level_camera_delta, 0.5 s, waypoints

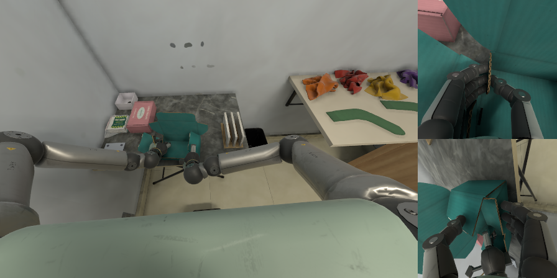R -96 669 335, -17 71 68, -20 65 -73, 66, tips 0 -50 145, 23 33 147, 0 34 147, -23 43 147. L -273 715 436, -6 64 76, 100 -1 9, 0, tips 0 10 144, 23 -5 145, 0 -5 145, -23 -6 145. Camera 753, 0 84 55, 100 0 0

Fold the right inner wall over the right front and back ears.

R493508509506502500478t500512500i500500500m500498500r500489500 L500508499497501501500t500479488i500514495m500510496r500513493
